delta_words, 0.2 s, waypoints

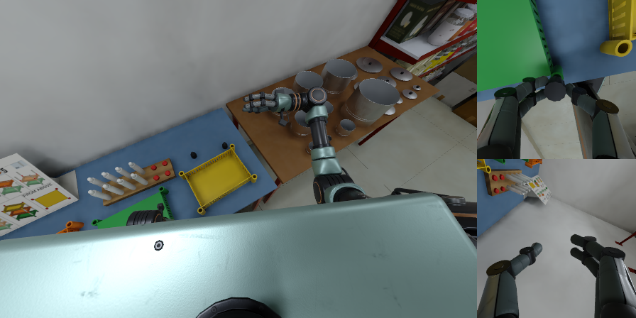R 32 412 414, -99 1 -11, 4 -90 -42, 44, tips 0 -31 145, 12 30 147, -12 30 147. L -271 718 35, -4 100 -3, 97 4 22, 24, tips 0 21 145, 12 -20 146, -12 -21 146. Base. Camera 828, 0 89 45, 100 0 0

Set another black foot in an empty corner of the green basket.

R right 1 near 1 tipaway 0 open 1t500500500i500500500m500500500 L right 1 down 10 near 1 tipaway 0 close 15t500490497i500507498m500509497 B500500500
